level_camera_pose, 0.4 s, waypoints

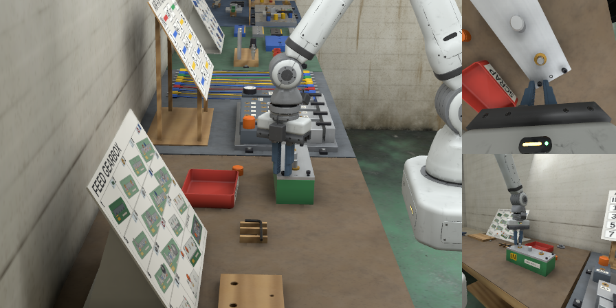R 122 590 1617, 0 100 0, 88 0 -47, 16. Base. Camera 672, 0 33 95, 100 -1 0
R531648654500600500588500453016 B500500500

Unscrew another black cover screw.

R531648654500600500536500407000
